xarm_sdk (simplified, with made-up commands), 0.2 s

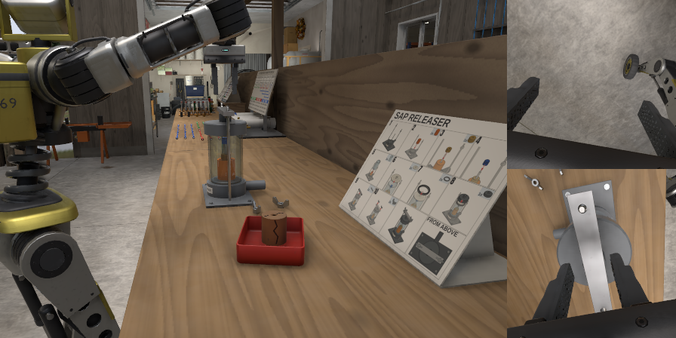R 452 -162 316, 1 0 -100, -85 53 -1, 41. L 160 554 252, 0 0 -100, 0 -100 0, 110. Base. Camera -244 -986 342, 68 70 -23, 71 -70 -1
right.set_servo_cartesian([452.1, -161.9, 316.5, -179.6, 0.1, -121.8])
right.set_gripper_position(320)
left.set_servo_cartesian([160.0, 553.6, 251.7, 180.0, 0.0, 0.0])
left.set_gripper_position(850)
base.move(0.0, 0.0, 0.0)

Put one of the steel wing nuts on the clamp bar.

right.set_servo_cartesian([425.7, -207.4, 311.5, -179.8, -0.4, -119.8])
right.set_gripper_position(259)
left.set_servo_cartesian([160.1, 553.4, 251.8, 180.0, 0.0, 0.0])
base.move(-0.1, -0.1, 0.0)
